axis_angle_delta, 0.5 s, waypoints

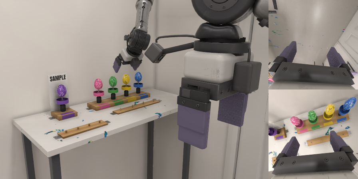R 201 -548 210, 10 -65 -75, -99 -15 0, 94. L 423 254 262, 1 0 -100, -96 -29 -1, 94. Base. Camera 665 493 396, -43 -87 -25, -90 44 0

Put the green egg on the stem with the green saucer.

done
